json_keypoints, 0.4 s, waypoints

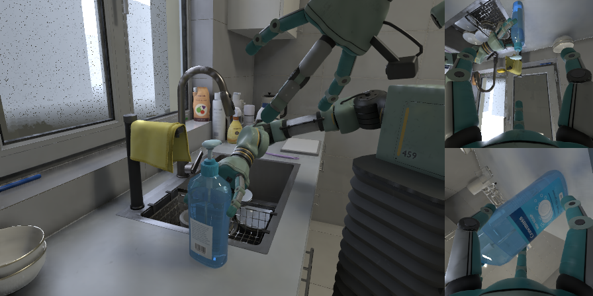R 607 -134 334, 72 54 -44, -70 56 -45, 115, tips 0 -53 153, 71 41 146, -49 39 151. L 561 38 611, 24 -62 -74, 68 65 -33, 142, tips 0 82 147, 71 -42 147, -71 -41 147. Camera 799 368 635, -38 -88 -28, -92 39 2
{"right": {"points": [520.9, -197.8, 387.5, 654.1, -171.6, 364.4, 560.0, -95.5, 304.0], "thumb": [0.0, -53.1, 152.9], "index": [70.8, 40.6, 146.4], "middle": [-48.7, 38.6, 150.8]}, "left": {"points": [532.5, 112.4, 700.6, 615.8, 90.6, 584.1, 505.8, -15.5, 638.3], "thumb": [0.0, 81.8, 146.8], "index": [71.2, -41.5, 146.6], "middle": [-70.6, -40.7, 146.6]}}

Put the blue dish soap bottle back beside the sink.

{"right": {"points": [520.2, -197.0, 407.6, 647.8, -165.9, 381.3, 564.9, -99.1, 327.8], "thumb": [0.0, -32.9, 151.7], "index": [70.9, 40.6, 147.1], "middle": [-33.0, 17.3, 151.4]}, "left": {"points": [532.2, 112.6, 700.8, 615.6, 90.7, 584.4, 505.6, -15.4, 638.4], "thumb": [0.0, 81.7, 146.8], "index": [71.3, -41.5, 146.5], "middle": [-70.7, -40.6, 146.5]}}
